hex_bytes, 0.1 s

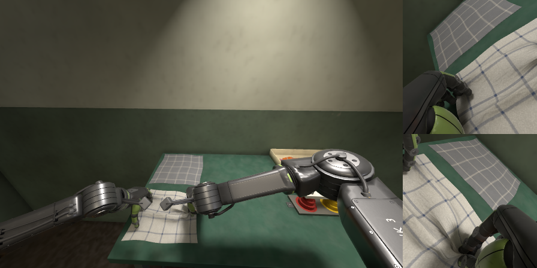R -36 484 332, -7 100 0, -22 -1 98, 0, tips 15 34 123, 21 47 125, 7 51 125, -13 47 122, -28 49 109. L -218 485 329, 1 100 -1, -12 -1 -99, 85, tips 15 0 124, 21 -94 125, 4 -105 125, -13 -96 122, -28 -93 108. Base. Camera 1307, 0 44 90, 100 0 0

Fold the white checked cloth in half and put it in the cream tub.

800800800800800800FFF8008008008008008008008008008008008008008008007FE7CA7FE80080080061980D7197F38008778028008527FE800800800800800800800800800
